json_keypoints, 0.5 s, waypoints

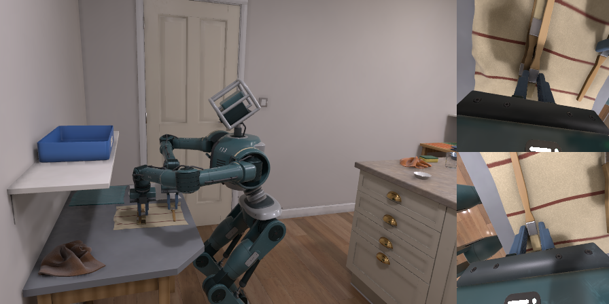R 337 -54 776, 3 22 -97, 99 -11 0, 24. L 484 29 799, -1 -20 -98, -100 4 0, 19. Base. Camera 565 1397 1426, -32 -92 -24, -95 32 4
{"right": {"points": [333.4, -80.7, 892.8, 314.5, -51.8, 775.8, 358.7, -56.7, 775.9]}, "left": {"points": [485.2, 53.3, 916.8, 464.6, 29.8, 799.3, 503.4, 28.1, 799.2]}, "base": [0.0, 0.0, 0.000]}

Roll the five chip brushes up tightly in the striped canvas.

{"right": {"points": [334.2, -80.5, 892.7, 320.3, -52.1, 775.7, 354.6, -55.9, 775.7]}, "left": {"points": [485.7, 52.6, 910.3, 466.8, 28.8, 793.0, 501.5, 27.3, 792.8]}, "base": [0.0, 0.1, 0.000]}
